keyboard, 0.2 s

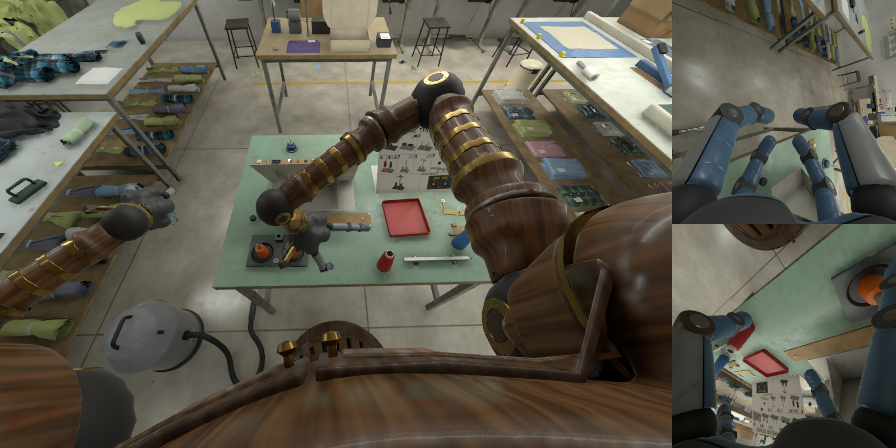R -31 660 324, 35 93 14, -21 -7 98, 114, tips 0 -73 179, 146 0 157, 0 61 179, -145 0 158. L -594 602 450, -44 61 66, -55 -76 34, 44, tips 0 32 179, 32 0 178, 0 -32 179, -32 0 179. Base. Head -11 58. Camera 870, 0 85 52, 100 0 0

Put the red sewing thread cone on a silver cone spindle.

R> d41 r6 s2 i1 q2 l4 x20 thumb 0 8 0 middle 0 -8 0
